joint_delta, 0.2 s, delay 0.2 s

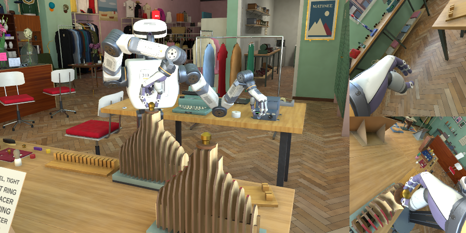R joints 126 -1 -126 65 122 -112 153, 558 -79 359, 0 0 -100, -27 -96 0, 22, tips 16 27 124, 24 64 125, 6 64 125, -10 43 56, -22 41 51. L joints -25 37 66 132 53 -100 11, 284 547 206, 0 0 -100, -88 -47 0, 23, tips 15 -28 124, 23 -66 126, 6 -66 125, -10 -40 66, -22 -39 60. Torso joints 673. Base. Camera 1807 -250 637, -94 20 -26, 21 98 -1

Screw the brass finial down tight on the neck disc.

R489493497471522480538485t502522493i498488497m500491496r500500500l501500500 L500500500499500500500501t500501500i499500500m500500500r500500501l500500500 B500500500
